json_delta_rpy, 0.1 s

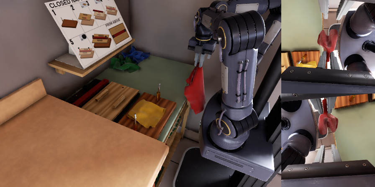R 251 -153 249, 0 15 -99, 99 -12 -1, 20. L 266 -46 248, -3 -7 -100, -99 12 2, 11. Base. Camera 161 797 680, 35 -71 -61, -89 -45 1

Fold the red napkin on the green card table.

{"right": {"position": {"x": -0.2, "y": -0.3, "z": 0.5}, "rotation": {"roll": 0.0, "pitch": -0.3, "yaw": 0.0}, "grip": 0.27}, "left": {"grip": 0.05}}
